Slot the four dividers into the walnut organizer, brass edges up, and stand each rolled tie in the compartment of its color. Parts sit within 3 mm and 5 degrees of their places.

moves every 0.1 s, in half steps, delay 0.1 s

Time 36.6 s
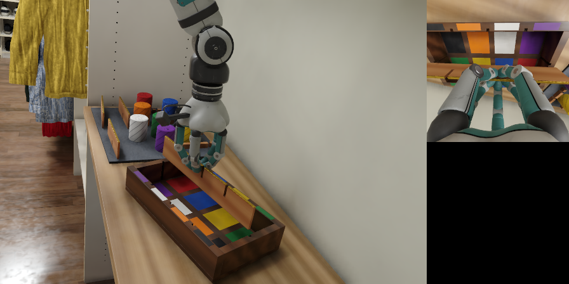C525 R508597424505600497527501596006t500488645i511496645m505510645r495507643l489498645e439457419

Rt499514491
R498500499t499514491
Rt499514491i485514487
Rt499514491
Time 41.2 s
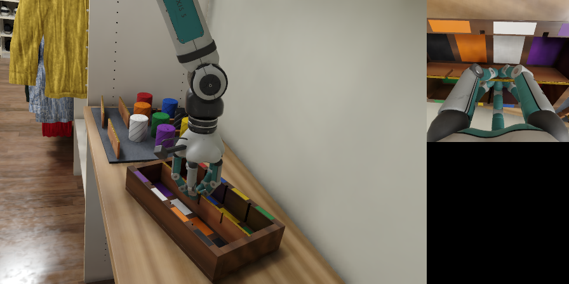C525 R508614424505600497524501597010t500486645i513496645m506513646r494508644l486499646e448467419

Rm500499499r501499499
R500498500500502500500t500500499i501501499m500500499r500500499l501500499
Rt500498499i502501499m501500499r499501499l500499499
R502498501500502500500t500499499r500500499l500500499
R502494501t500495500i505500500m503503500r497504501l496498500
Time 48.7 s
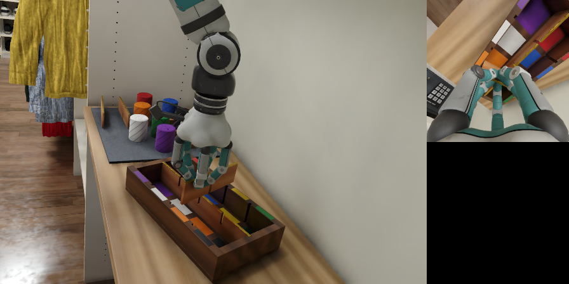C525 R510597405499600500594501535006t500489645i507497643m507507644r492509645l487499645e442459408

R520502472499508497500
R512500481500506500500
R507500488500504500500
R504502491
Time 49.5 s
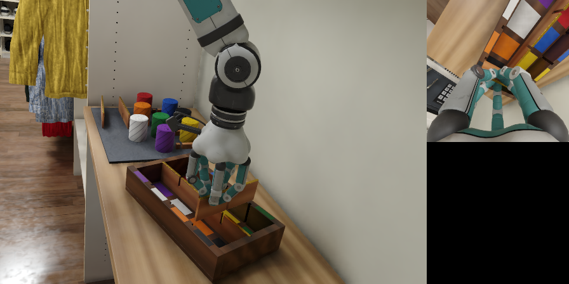C525 R515598398499600500596501529006t500489645i507497643m508507644r492509645l487499645e444462405

R498498499
Ri486506490
R498500499501502498500
R496502500500502496500
R493504501
R493506501500502496500
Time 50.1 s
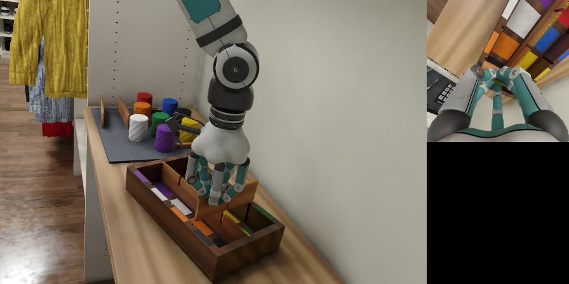C525 R515598398501600500596499528006t500489645i507497643m508507644r492509645l487499645e444462405

R495506502500502496500
R497506501
R498506499
R497506497
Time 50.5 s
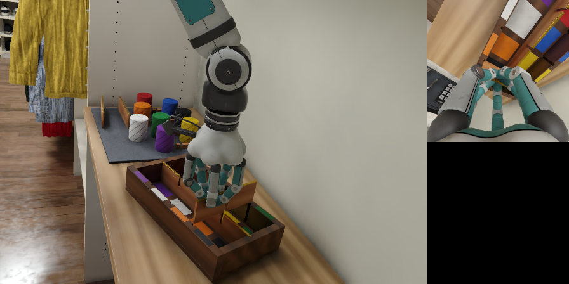C525 R514600399503600500596497527007t500489645i507497643m508507644r492509645l487499645e444462405

R497504497
R496504498
R498506499
R498508499497500501500
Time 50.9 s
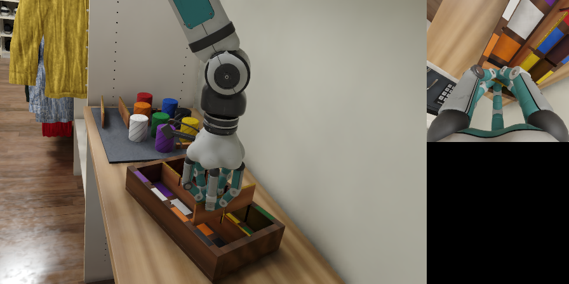C525 R514601398503600500596497527007t500489645i507497643m508507644r492509645l487499645e445463405

R499508502497500503500
R499508502498500504500
R498508499499500502500
R496508498
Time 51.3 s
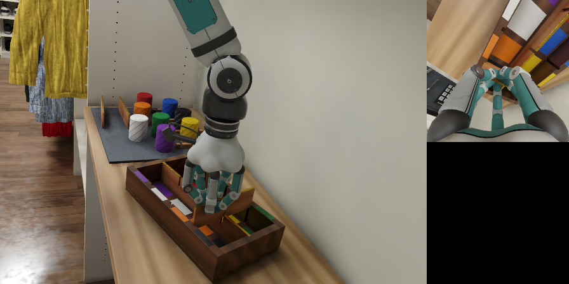C525 R514604399501600498596499527007t500489645i507497643m508507644r492510645l487498645e446465406

R497508501
R497510501
R498508499
R498506499
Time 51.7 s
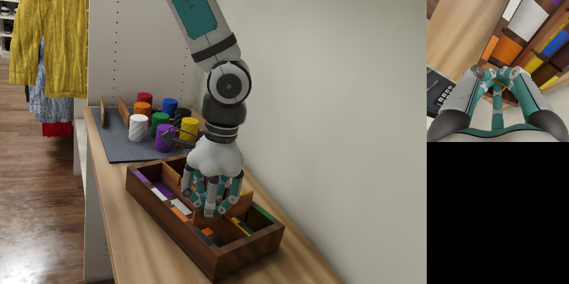C525 R514606399501600498596499527007t500489645i507497643m508507644r492510645l487498645e447466406

R498504499
R498502499
R500502500
hold
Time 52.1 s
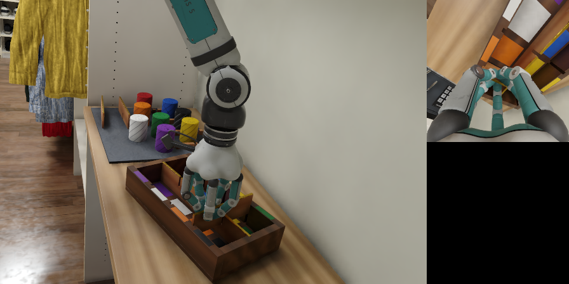C525 R514607399501600498596499527007t500489645i507497643m508507644r492509645l487498645e448467406

R499502502
R500504500
R498508499
R498510499
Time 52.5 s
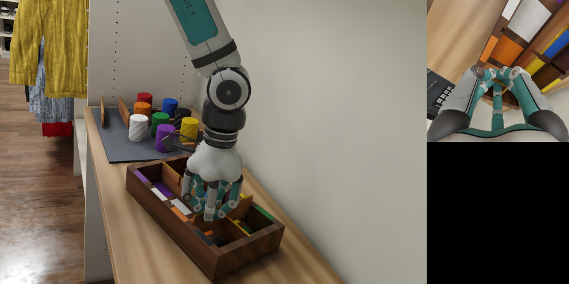C525 R514608399501600498596499527007t500489645i507497643m508507644r492510645l487498645e448467406

R498510499
R498510499
R496508498
R498508499
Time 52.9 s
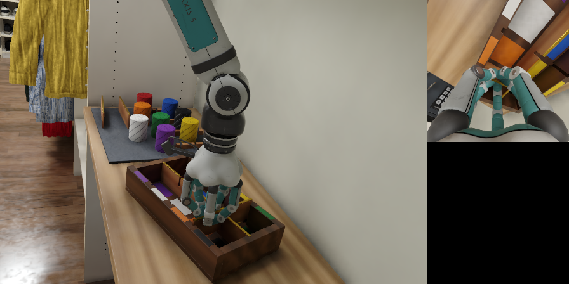C525 R514611399501600498596499527007t500489645i507497643m508507644r492510645l487498645e449469405

R498508499
R498510499
R498508499
hold
